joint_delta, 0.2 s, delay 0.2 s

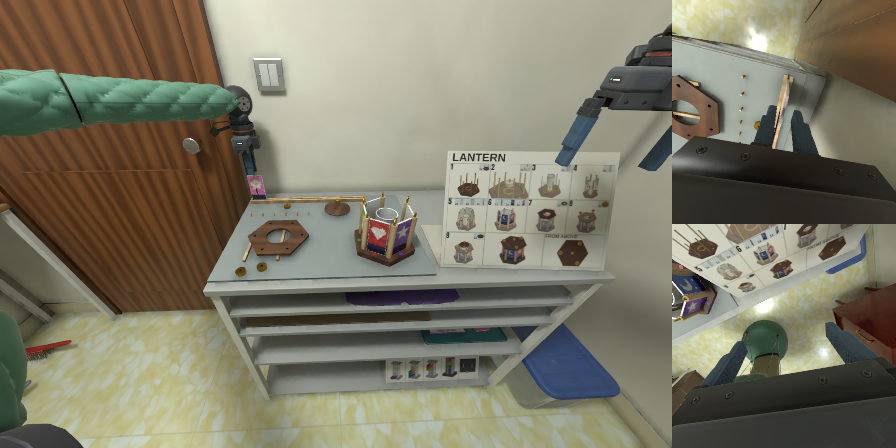R joints 128 67 -96 120 -62 107 -124, 561 -355 321, 0 0 -100, 0 -100 0, 110. L joints 123 52 -123 90 109 -84 -47, 833 425 142, 0 0 -100, 98 20 0, 22. Torso joints 452. Base. Camera 147 14 447, 80 13 -59, 16 -99 0

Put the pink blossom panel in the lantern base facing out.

L500499501501500500503500 B500500500
